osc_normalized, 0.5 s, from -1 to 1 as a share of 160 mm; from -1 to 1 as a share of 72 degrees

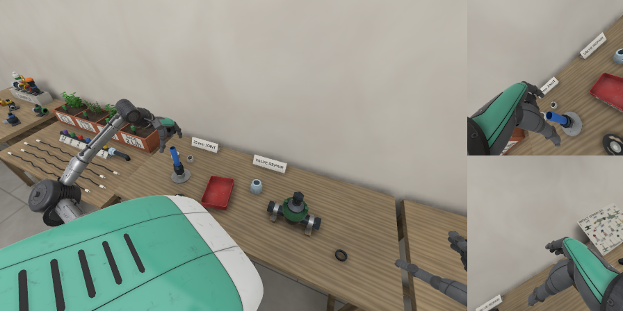R 441 -331 316, 61 70 -37, 79 -54 28, 96, tips 15 -12 123, 21 106 124, 4 106 125, -13 107 122, -28 104 102. L 441 461 223, 1 0 -100, -100 -7 -1, 61, tips 15 6 124, 15 -97 125, 6 -44 75, -10 -40 66, -21 -39 59. Base. Camera 80 -144 748, 57 46 -68, 60 -80 -4

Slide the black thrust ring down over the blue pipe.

[0.000, 0.000, 0.000, 0.000, 0.000, 0.000, -1.00, 0.000, 0.000, 0.000, 0.000, 0.000, 0.000, 0.000, 0.000, 0.000, 0.000, 0.000, 0.000, 0.000, 0.000, 0.000, -0.045, -0.699, 0.007, -0.063, -0.005, 0.007, 0.14, 0.000, -0.034, -0.016, 0.006, 0.098, -0.109, 0.000, 0.000, 0.000, 0.000, 0.000, 0.000, 0.000, 0.000, 0.000, 0.000, 0.000, 0.000]
